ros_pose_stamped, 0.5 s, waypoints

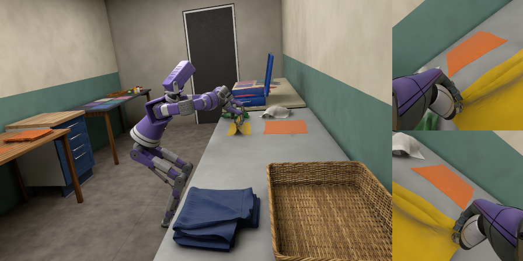R 617 -133 74, 0 0 -100, 100 3 0, 1, tips 16 43 122, 21 58 125, 4 59 124, -12 56 122. L 610 115 74, 1 0 -100, -100 -3 -1, 1, tips 16 -42 122, 20 -57 124, 4 -59 124, -12 -57 122. Base. Camera 798 -1996 608, -24 93 -28, 97 21 -12
right_pose: {position: {x: 0.6173, y: -0.1327, z: 0.0738}, orientation: {x: 0.696, y: 0.718, z: 0.002, w: 0.000}}
right_gripper: {position: 0.0008}
right_thumb: {thumb_x: 0.0162, thumb_y: 0.0426, thumb_z: 0.1219}
right_index: {index_x: 0.0208, index_y: 0.0576, index_z: 0.1246}
right_middle: {middle_x: 0.0041, middle_y: 0.0591, middle_z: 0.1244}
right_ring: {ring_x: -0.0125, ring_y: 0.0563, ring_z: 0.1219}
left_pose: {position: {x: 0.6105, y: 0.1150, z: 0.0741}, orientation: {x: -0.718, y: 0.696, z: -0.005, w: 0.005}}
left_gripper: {position: 0.0011}
left_thumb: {thumb_x: 0.0158, thumb_y: -0.0423, thumb_z: 0.1216}
left_index: {index_x: 0.0204, index_y: -0.0575, index_z: 0.1243}
left_middle: {middle_x: 0.0044, middle_y: -0.0594, middle_z: 0.1242}
left_ring: {ring_x: -0.0124, ring_y: -0.0566, ring_z: 0.1216}
base: {forward: 0.0000, left: 0.0000, turn_left: 0.000}

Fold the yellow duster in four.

right_pose: {position: {x: 0.6458, y: -0.1323, z: 0.1195}, orientation: {x: 0.701, y: 0.712, z: 0.024, w: 0.023}}
right_gripper: {position: 0.0000}
right_thumb: {thumb_x: 0.0162, thumb_y: 0.0500, thumb_z: 0.1195}
right_index: {index_x: 0.0208, index_y: 0.0527, index_z: 0.1226}
right_middle: {middle_x: 0.0041, middle_y: 0.0576, middle_z: 0.1238}
right_ring: {ring_x: -0.0125, ring_y: 0.0554, ring_z: 0.1219}
left_pose: {position: {x: 0.6406, y: 0.1156, z: 0.1203}, orientation: {x: -0.712, y: 0.701, z: -0.028, w: 0.030}}
left_gripper: {position: 0.0000}
left_thumb: {thumb_x: 0.0161, thumb_y: -0.0477, thumb_z: 0.1195}
left_index: {index_x: 0.0202, index_y: -0.0530, index_z: 0.1230}
left_middle: {middle_x: 0.0044, middle_y: -0.0573, middle_z: 0.1232}
left_ring: {ring_x: -0.0124, ring_y: -0.0561, ring_z: 0.1216}
base: {forward: 0.0000, left: 0.0002, turn_left: 0.000}
